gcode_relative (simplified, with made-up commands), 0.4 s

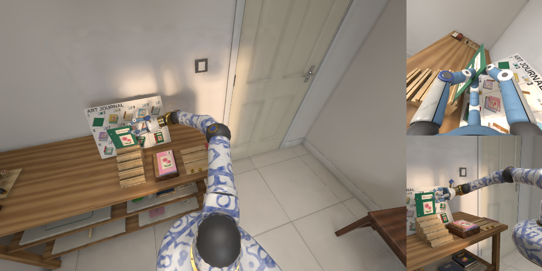R 710 -10 1038, 38 92 -13, 92 -38 0, 9, tips 0 -4 143, 13 9 148, -14 9 147. Base. Camera 3 98 1601, 55 -46 -70, -65 -76 0

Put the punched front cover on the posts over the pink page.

G91 G1 X-3.9 Y1.1 Z15.5 A0.1 B0.0 C-9.2 S5.0
